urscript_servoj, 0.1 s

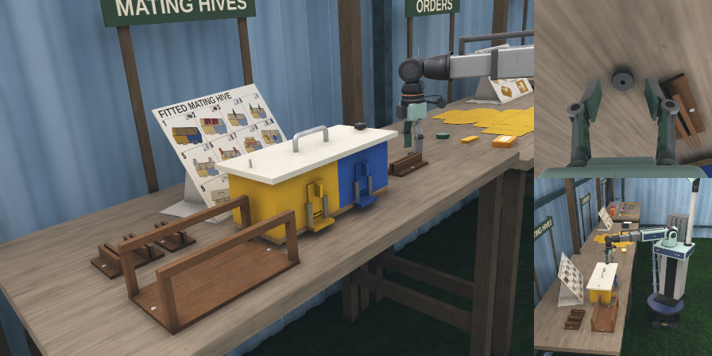R joints 44 88 85 85 0 -88 -42, 505 -434 38, 0 0 -100, 3 100 0, 54. Torso joints 644. Camera 1206 748 408, -19 -93 -31, -97 23 -10
servoj([0.7625, 1.5421, 0.085, 0.085, 0.0019, -1.5438, -0.7361])
rq_move(113)
set_torso([0.644])

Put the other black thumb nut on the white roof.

servoj([0.7625, 1.5127, 0.085, 0.085, 0.0020, -1.5134, -0.7355])
